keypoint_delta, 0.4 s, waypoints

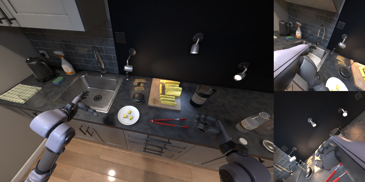R 296 451 243, -75 20 63, 64 0 77, 10, tips 15 34 124, 22 60 126, 5 59 125, -12 60 122, -31 61 109. L -239 451 337, 65 64 41, 54 0 -84, 96, tips 15 38 106, 29 -132 105, 5 -134 105, -19 -133 101, -45 -125 82. Base. Head 12 46. Camera 1615, 0 72 69, 100 0 0

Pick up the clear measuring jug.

R499499501503503502497502495t500500500i500500499m500499499r500500500l500500500 L499499501499501498500500499t500500500i500499500m500500500r500500500l500501501 B518614499
